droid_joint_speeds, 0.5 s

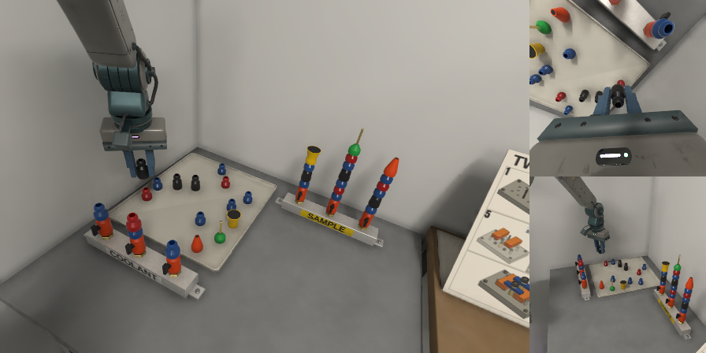R joints -15 36 7 106 -6 33 -5, 549 188 947, 10 5 -99, -52 86 -1, 25. Torso joints 580. Base. Camera 133 -151 1335, 79 14 -60, 27 -95 14

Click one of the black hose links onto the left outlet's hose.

[-0.20, -0.38, 0.00, 0.54, 0.00, -0.16, 0.23, 1.00, 0.000, 0.000, 0.000, 0.000]
